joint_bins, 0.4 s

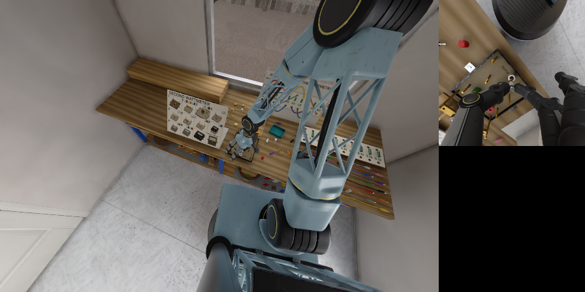R joints -4 34 17 136 -30 14 -79, 462 158 845, -3 4 -100, -60 80 5, 6, tips 0 -16 175, 30 94 176, 0 14 178, -30 97 176. Torso joints 530. Base. Camera 5 217 1663, 48 10 -87, 20 -98 0

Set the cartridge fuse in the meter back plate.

124 133 125 127 127 124 131 0 128 128 128 128 128 128 128 128 128 128 128 128 128 128 128 128
